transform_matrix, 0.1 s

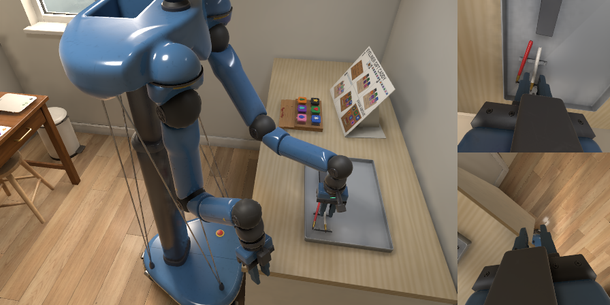R 332 -428 960, 22 -18 -96, -64 -77 0, 28. L 539 -122 896, 0 0 -100, 100 0 0, 19. Base. Camera 335 -897 1840, -14 73 -67, 99 17 -1
right matrix: 0.734 -0.643 0.217 0.332 -0.616 -0.766 -0.183 -0.428 0.284 0.001 -0.959 0.960; gripper: 0.028
left matrix: 0.003 1.000 -0.003 0.539 1.000 -0.003 0.004 -0.122 0.004 -0.003 -1.000 0.896; gripper: 0.019
base: 0.000 0.000 0.000

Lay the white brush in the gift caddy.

right matrix: 0.734 -0.643 0.218 0.332 -0.616 -0.766 -0.184 -0.427 0.285 0.001 -0.959 0.960
left matrix: 0.003 1.000 0.001 0.540 1.000 -0.003 -0.002 -0.123 -0.002 0.001 -1.000 0.892
